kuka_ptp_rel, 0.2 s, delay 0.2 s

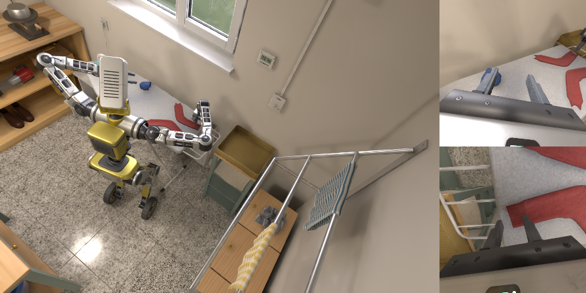R joints 114 80 -109 108 -82 92 -148, 382 -387 917, 1 5 -100, 8 100 5, 42. L joints -13 127 16 133 -97 2 26, 437 142 1058, 63 -64 -44, -75 -65 -14, 60. Torso joints 330. Base. Camera -681 -676 2195, 60 6 -80, 33 -93 18

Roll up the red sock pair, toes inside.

R: PTP_REL {A1 -1.18, A2 -0.15, A3 -0.43, A4 0.21, A5 -0.65, A6 -1.48, A7 -0.21}
R: GRIP(38.6)
L: PTP_REL {A1 0.03, A2 0.02, A3 -0.06, A4 0.00, A5 0.03, A6 -0.05, A7 -0.03}
